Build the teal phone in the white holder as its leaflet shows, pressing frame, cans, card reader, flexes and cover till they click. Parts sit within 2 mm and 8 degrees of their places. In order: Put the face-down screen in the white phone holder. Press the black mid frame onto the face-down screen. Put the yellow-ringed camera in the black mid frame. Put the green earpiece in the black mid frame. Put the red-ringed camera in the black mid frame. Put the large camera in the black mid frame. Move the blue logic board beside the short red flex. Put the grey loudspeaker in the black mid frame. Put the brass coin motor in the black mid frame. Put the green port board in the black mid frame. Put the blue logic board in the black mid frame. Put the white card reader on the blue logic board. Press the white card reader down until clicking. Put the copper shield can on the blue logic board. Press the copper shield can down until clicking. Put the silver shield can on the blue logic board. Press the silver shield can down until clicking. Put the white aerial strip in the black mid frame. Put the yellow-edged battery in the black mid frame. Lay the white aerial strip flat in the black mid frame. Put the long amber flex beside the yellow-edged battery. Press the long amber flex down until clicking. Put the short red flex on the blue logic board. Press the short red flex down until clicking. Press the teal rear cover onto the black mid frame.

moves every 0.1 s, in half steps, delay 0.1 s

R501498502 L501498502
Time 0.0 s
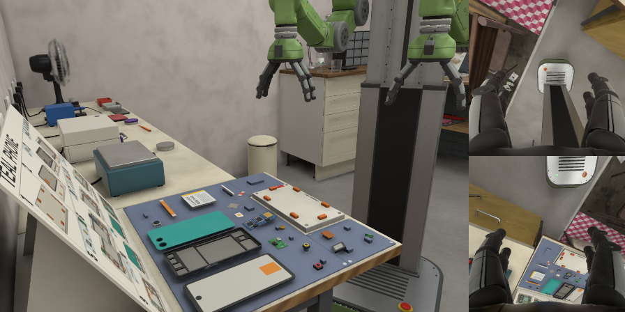C518 R535535494500600500584500446126t518426647i518574647m482574647r482426647e580499551 L611536453500600500416500554126t518574647i518426647m482426647r482574647e665500501

B502501498
L501500502 B509504492
B519508484
B528513475
B536516467
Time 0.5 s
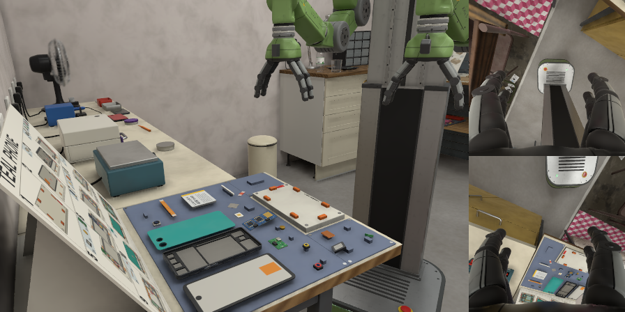C518 R533535493500600499582500443126t518426647i518574647m482574647r482426647e579499548 L608535450500600499417500556126t518574647i518426647m482426647r482574647e663500496

B544519461
B551521456
B556524451
B559525448
B560525446
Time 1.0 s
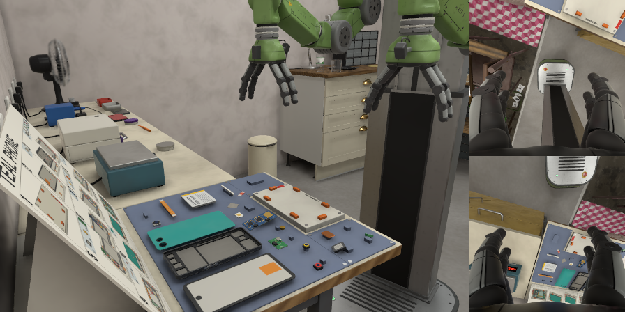C518 R520535482500600500572500431126t518426647i518574647m482574647r482426647e575499531 L587536427500600500427500568126t518574647i518426647m482426647r482574647e650500468

B561525446
B560525447
B557524450
R501500503 B552522454
B546519459
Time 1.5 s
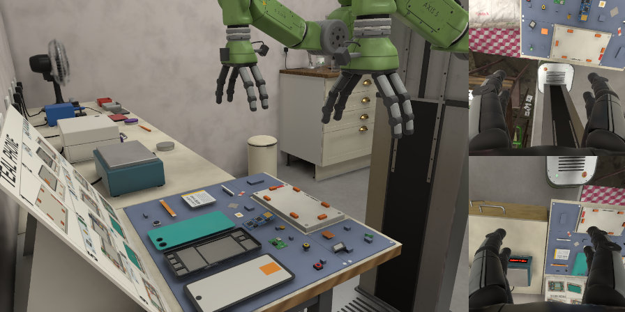C518 R502535472500600500558500419126t518426647i518574647m482574647r482426647e566499511 L558536406500600500441500581126t518574647i518426647m482426647r482574647e627500434

B540517465
B532514472
B522510480
B512505488
hold
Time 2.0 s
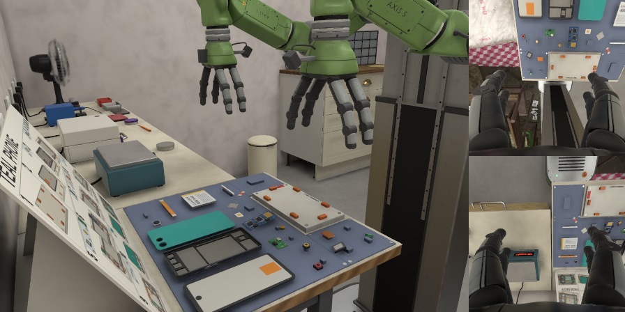C518 R491535468500600500549500413126t518426647i518574647m482574647r482426647e558499499 L539536397500600500450500587126t518574647i518426647m482426647r482574647e609500415

hold
hold
hold
hold
hold
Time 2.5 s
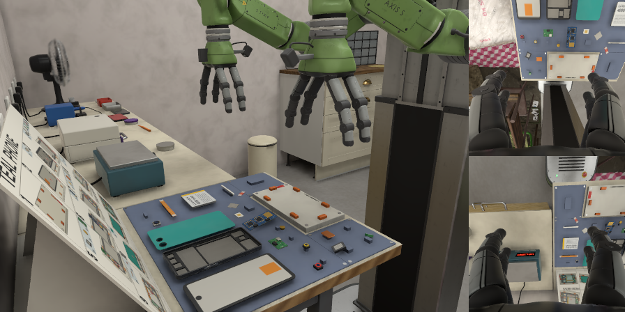C518 R491535470500600500549500413126t518426647i518574647m482574647r482426647e558499499 L539535398500600500450500587126t518574647i518426647m482426647r482574647e609500415

hold
hold
hold
R493498497t500504500i500496500m500496500r500504500 L504498495500492500500t500495500i500505500m500505500r500495500
R475496492t500510500i500490500m500490500r500510500 L501500487500480500500t500490500i500510500m500510500r500490500
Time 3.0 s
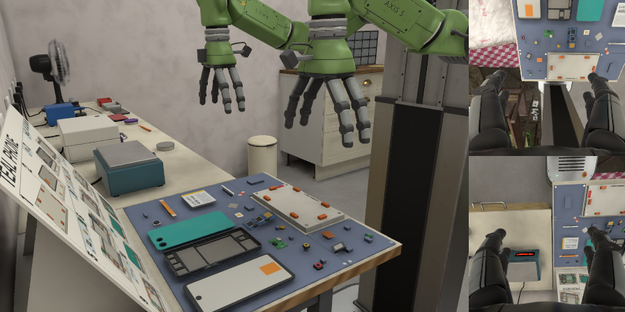C518 R491535469500600500549500413126t518426647i518574647m482574647r482426647e558499498 L539535397500600500450500587126t518574647i518426647m482426647r482574647e609500414

R446494484t500512500i500489500m500489500r500511500e443500476 L499500478500464500500t500488500i500512500m500512500r500488500
R424494479t500510500i500489500m500489500r500511500 L498500469500448500500t500490500i500511500m500511500r500489500
R414492478t500507500i500489500m500489500r500511500 L499498461500434500500t500493500i500511500m500511500r500489500
R418490483t500505500i500489500m500489500r500511500 L498496458500426500500t500495500i500511500m500511500r500489500
R437490489t500505500i500489500m500489500r500511500 L499496456500424500500t500495500i500511500m500511500r500489500
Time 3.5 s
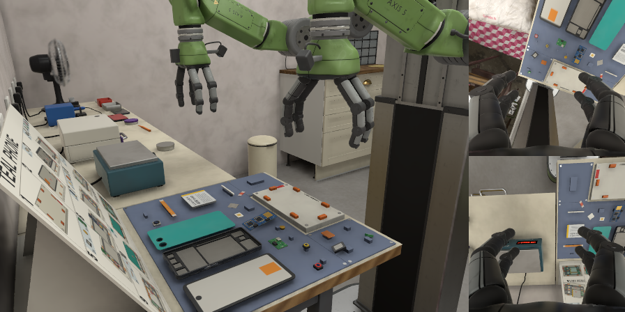C518 R471534464501600500549499413096t518443647i518554647m482554647r482446647e539497491 L538535389501600500414500551096t518557647i518446647m482446647r482554647e606500413

R462492492t500506500i500489500m500489500r500511500 L501496457499424502500t500494500i500511500m500511500r500489500
R484496496t500507500i500489500m500489500r500511500e484494496 L501496457499422502500t500493500i500510500m500510500r500490500
R498496499t500508500i500496500m500496500r500504500 L500498459500422500500t500492500i500504500m500504500r500496500
Rt500509500i500496500m500496500r500504500 L499498456498422499500t500491500i500504500m500504500r500496500
Rt500505500i500500499m500500499r500500499 L497498455498424499500t500499500i500501500m500501500r500499500
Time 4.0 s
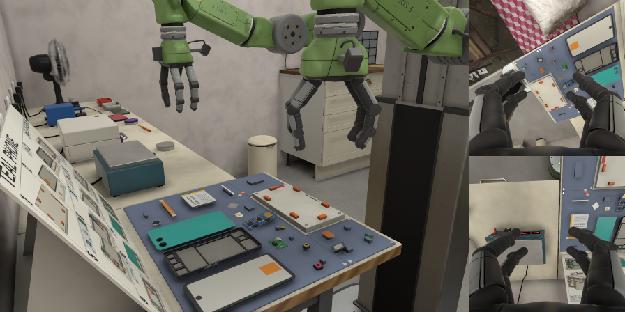C518 R466533464500600500549500413074t518452647i518543647m482543647r482457647e534495490 L537535379500600501400500490075t518547647i518457647m482457647r482543647e603500411

Rt500506500i500484498m500484498r500516498 L497498455500422500500t500494500i500516498m500516498r500484498
Rt500499500i500499500m500499500r500501500 L499498456500422500500t500500499i500501500m500501500r500499500
Rt500501499i500499500m500499500r500501500 L499496456497422501500t500496500
Rt500502500i500506501m500506501r500494501 L499496456497424501500t500498500
Rt500503500 L499496456500422500500
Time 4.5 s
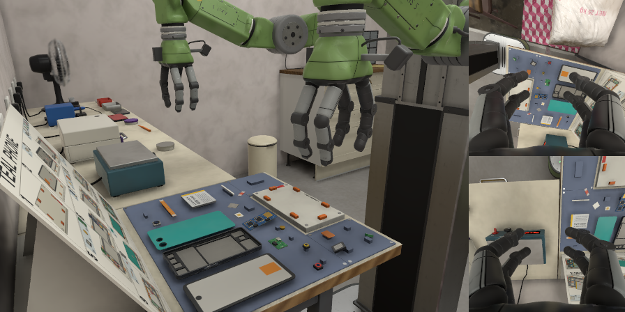C518 R466533464500600500549500413064t518458647i518538647m482538647r482462647e534496490 L536534366500600500436500423066t518542647i518460647m482460647r482540647e597500405

L499498456500422500500i500499500m500499500r500501500
Ri500501500m500501500r500499500 L497496457500422500500
L496498457499422502500
L497496455497422501500
L501498457498424499500
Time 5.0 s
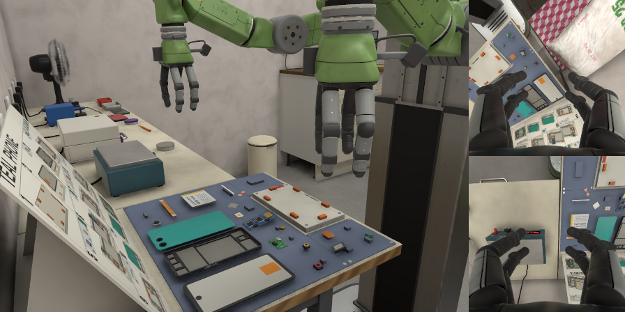C518 R466533464500600500549500413065t518460647i518540647m482540647r482460647e534496490 L534534356500600500495500400066t518541647i518460647m482460647r482540647e593499400

L501496461500430500500
L502498466500440500500e486490481
L502498475499456502500
L502498486499472502500
L503498493
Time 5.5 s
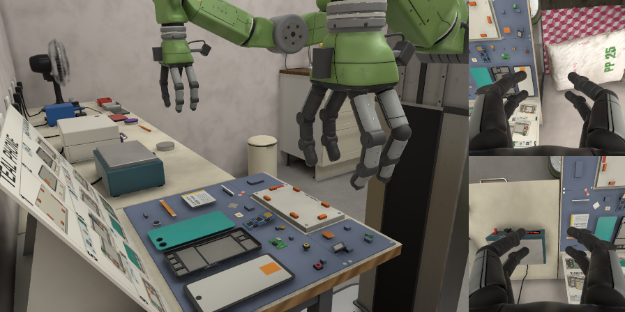C518 R466533464500600500549500413065t518460647i518540647m482540647r482460647e534495490 L534533347500600500546500411066t518541647i518460647m482460647r482540647e589497395

hold
L503500499500500500500
hold
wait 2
R505498498 L504500500
L507500499
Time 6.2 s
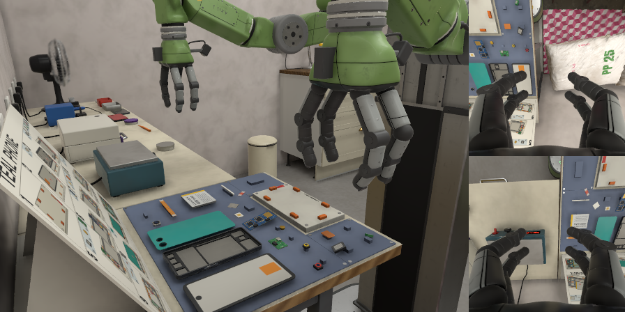C518 R466533464500600500549500413065t518460647i518540647m482540647r482460647e534496490 L534533347500600500549500413066t518541647i518460647m482460647r482540647e589498394

R505498498 L507498499
hold
R504498500
hold
R503502499 L503504499
R503514499e494518498 L503516499e500504500
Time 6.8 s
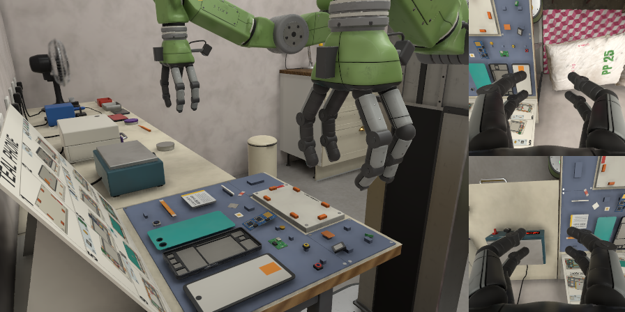C518 R466533463500600500549500413065t518460647i518540647m482540647r482460647e535496490 L534533347500600500549500413066t518541647i518460647m482460647r482540647e589498394

R503526499e496528498 L503526499e500514500
R504528500e496530498 L504528500e498524499
R504528500e496530498 L502528501e498530499
R503528499e496530498 L502530501e496530498
R502528501e496530498 L503530499e496530498
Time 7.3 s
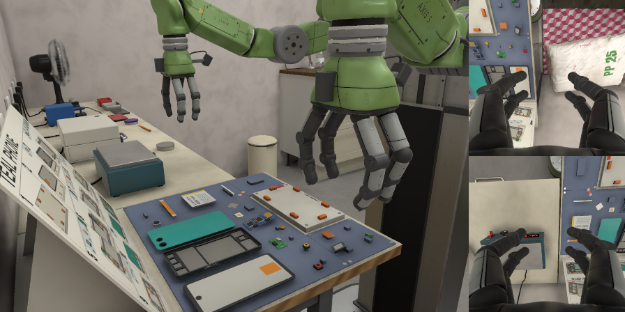C518 R466540463500600500549500413065t518460647i518540647m482540647r482460647e535502490 L534540347500600500549500413066t518541647i518460647m482460647r482540647e589502395

R503524499e496528498 L504526500e497528497
R504526500e496528498 L504526500e497528497
R504526500e496528498 L503526499e497528497
R503528499e496528498 L503528499e497528497
R503524499e496526498 L503526499e497526497
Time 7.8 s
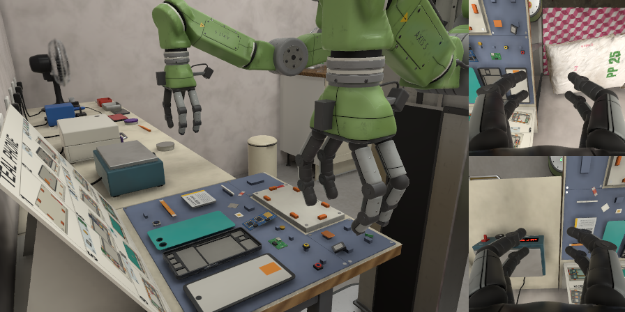C518 R466548463500600500549500413065t518460647i518540647m482540647r482460647e535509490 L534548347500600500549500413066t518541647i518460647m482460647r482540647e589510395

R503522499e496526498 L503526499e496526498
R503518499e496522498 L503520499e497522497
Re496514498 Le497514497
hold
R504498502
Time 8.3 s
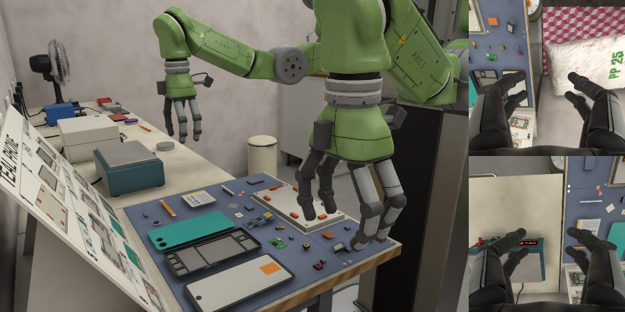C518 R466552463500600500549500413065t518460647i518540647m482540647r482460647e535515490 L534552347500600500549500413066t518541647i518460647m482460647r482540647e589516395

L504500500
hold
L500500500
L491496505
L476490511
L455486520
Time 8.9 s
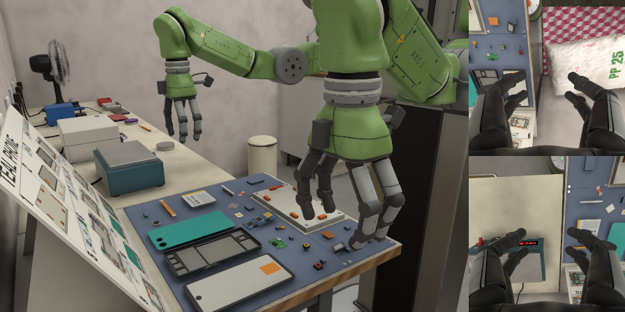C518 R466552464500600500549500413065t518460647i518540647m482540647r482460647e535515490 L533552347500600500549500413066t518541647i518460647m482460647r482540647e589515395

L432488527500498500500
L413502535
L406522538
L411550536
L427568530
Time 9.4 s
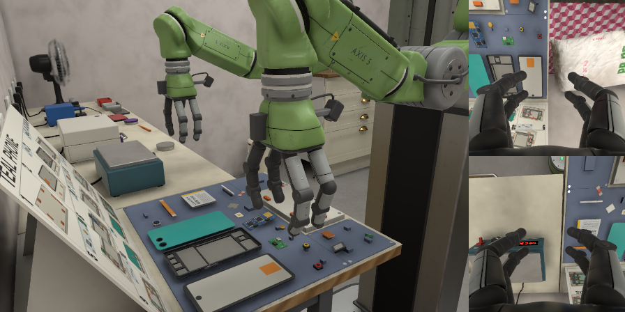C518 R466552464500600500549500413065t518460647i518540647m482540647r482460647e535515490 L515552355501600500550500413066t518541647i518460647m482460647r482540647e576515393

L448576521498498504500
L468570515
L483552508
L494532504
hold
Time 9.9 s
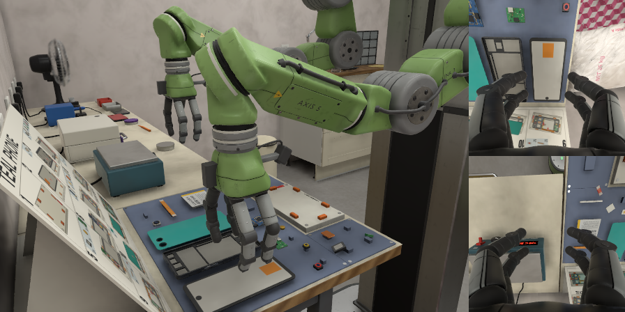C518 R466552464500600500549500413065t518460647i518540647m482540647r482460647e535515490 L501570360501600500550499414066t518541647i518460647m482460647r482540647e568525394

L503504499
hold
L504500500
L503502499e493510497
L504510495
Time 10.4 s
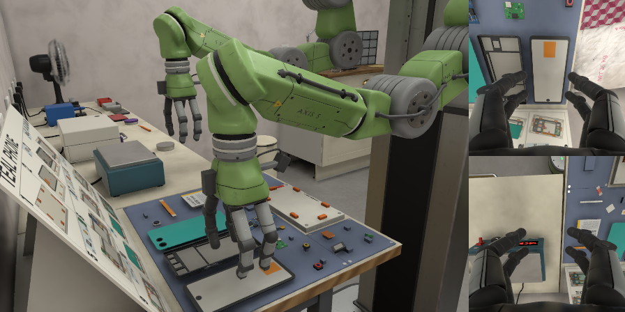C518 R466552464500600500549500413065t518460647i518540647m482540647r482460647e535515490 L501571360500600500550500414066t518541647i518460647m482460647r482540647e569526394

L503522493
L503534493
L504542495
L503536497
L503524499t500496500i500504500m500504500r500496500
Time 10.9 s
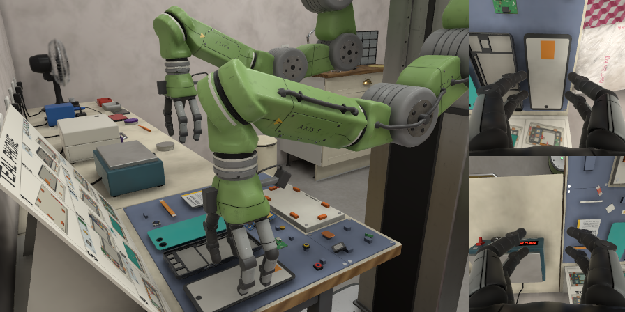C518 R466552464500600500549500413065t518460647i518540647m482540647r482460647e535515490 L501578359500600500550500413066t518541647i518460647m482460647r482540647e569529393

L503512499t500495500i500505500m500505500r500495500
Lt500495500
Lt500495500i500505500m500505500r500495500
Lt500495500i500505500m500505500r500495500
Lt500495500i500505500m500501500r500499500
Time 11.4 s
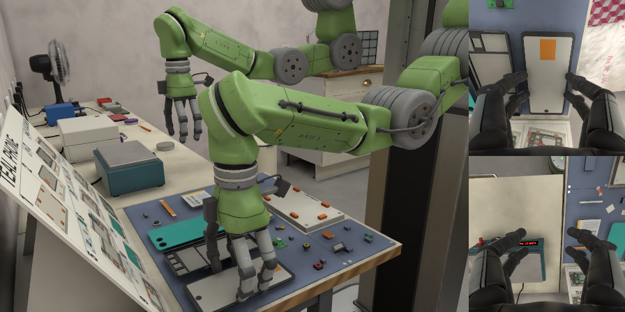C518 R466552464500600500549500413065t518460647i518540647m482540647r482460647e535516490 L500581359499600500550500414057t518535647i518463647m482463647r482538647e569530393

Lt500499500i500501500
L504506500t500495499i500508499m500508499r500493499
Lt500489497i500516497m500516497r500485497
L506502501t500484496i500523495m500523495r500477495
L507486503501502498500
L513472516501512498500
L525466548500534500500
L541474578500554500500
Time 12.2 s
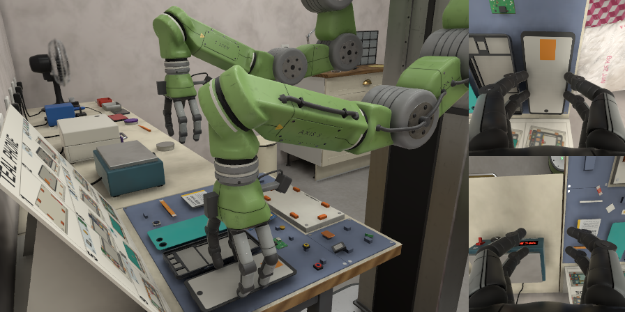C518 R466553463500600500549500413065t518460647i518540647m482540647r482460647e535515490 L501578360500600500547500412056t518535647i518463647m482463647r482538647e570530394

L550482597500566500500
L553488605500572500500
L552494607501576498500
L553496605501576498500
L553498605501576498500
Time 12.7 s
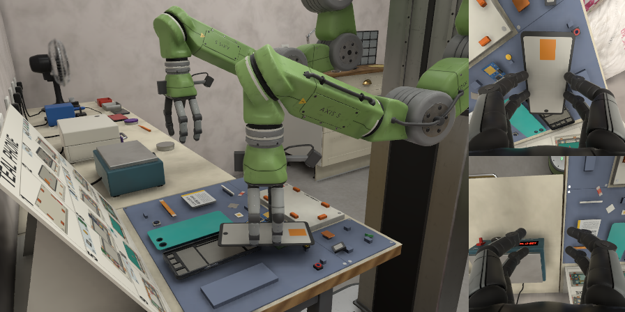C518 R466552464500600500549500413065t518460647i518540647m482540647r482460647e535515490 L513574384499600499492499400056t518535647i518463647m482463647r482538647e585533407

L554502608501576498500
L554504608503576499500
L552506603503574499500
L547510594503566499500
L540514576501554498500
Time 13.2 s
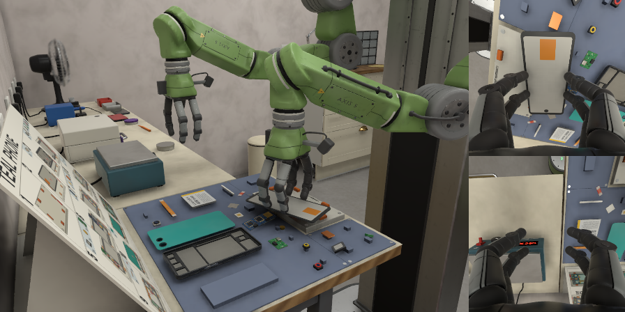C518 R466552464500600500549500413065t518460647i518540647m482540647r482460647e534515490 L526574411499600499431499427056t518535647i518463647m482463647r482538647e601533415

L525516548501536498500
L514514523503518499500
L507510509503506499500
hold
hold
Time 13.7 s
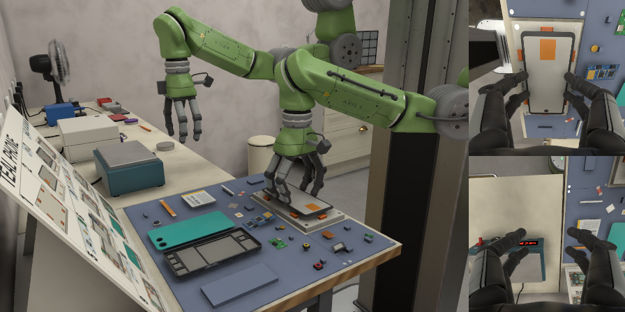C518 R466552464500600500549500413065t518460647i518540647m482540647r482460647e534515490 L532578423500600500414500450056t518535647i518463647m482463647r482538647e607534416

hold
L504504502502500501500
L504508502
L504512502
L503512499r500478495
Lt500489498i500517497m500517497r500483497
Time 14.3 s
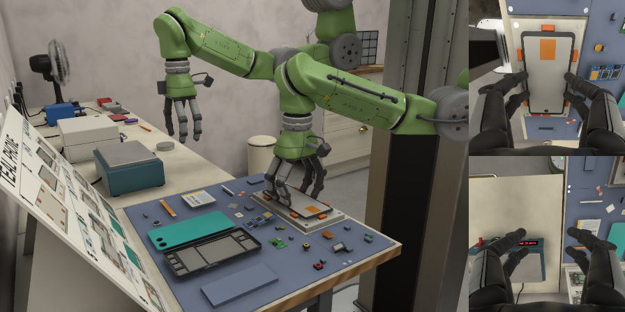C518 R466552464500600500549500413065t518460647i518540647m482540647r482460647e534515490 L532579423500600501414500450056t518535647i518463647m482463647r482538647e607535416

Lt500498499i500506499m500506499r500494499
Lt500505500i500498500m500498500r500501500
Lt500506500i500497500m500497500r500503500
Lt500506500m500496500
Lt500502500i500497500m500498500
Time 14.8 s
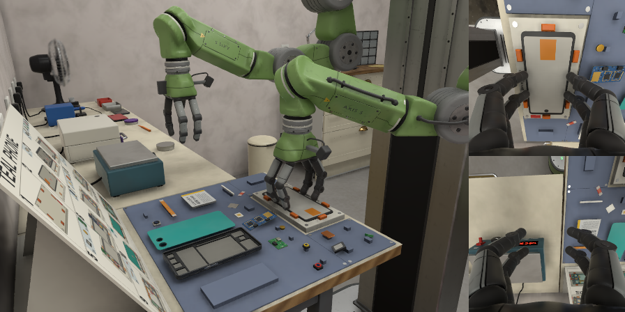C518 R466552464500600500549500413065t518460647i518540647m482540647r482460647e534516490 L532580423500600501414500450062t518539647i518461647m482461647r482539647e607536416

Lr500501500
Li500499500
R503498497 L502496501i500501500
R506496485500496500500 L503480499
R511492468500488500500 L503460497500498500500
R517488444500468500500 L503432484500490500500
